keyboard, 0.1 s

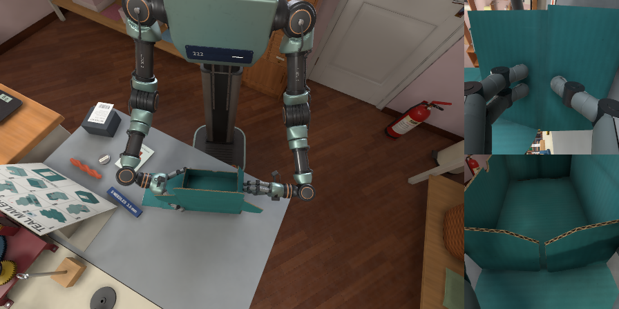R -136 868 258, 92 39 -6, -7 0 -100, 126, tips 0 -86 138, 12 87 137, -12 86 139. L 113 825 250, -100 7 6, 7 100 -1, 23, tips 0 18 143, 12 -22 146, -12 -21 146. Base. Camera 914, 6 90 44, 100 -7 0

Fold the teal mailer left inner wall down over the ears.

L> a1 l3 z15 thumb 0 2 0 index 0 1 0
